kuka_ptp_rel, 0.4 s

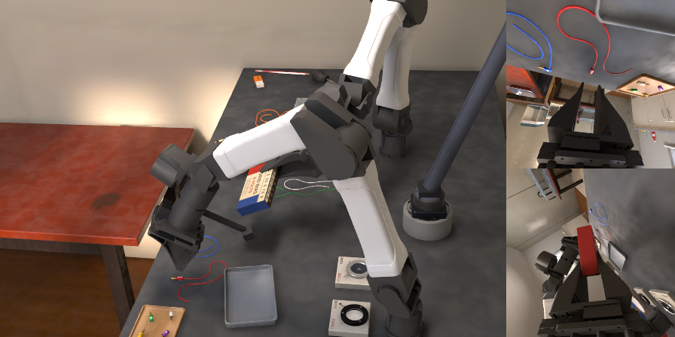R joints 61 -9 142 -16 110 -66, 331 -5 948, 70 57 -42, -47 -7 -88, 21. L joints 17 19 102 29 102 20, 482 193 867, 53 6 -85, -11 99 0, 24. Camera 138 1240 1764, 15 -83 -54, -99 -13 -7

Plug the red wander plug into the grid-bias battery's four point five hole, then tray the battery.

R: PTP_REL {A1 -0.06, A2 -0.09, A3 0.16, A4 -0.03, A5 -0.14, A6 -0.04}
R: GRIP(11.3)
L: PTP_REL {A1 0.00, A2 0.54, A3 0.65, A4 -1.64, A5 -0.20, A6 -0.79}
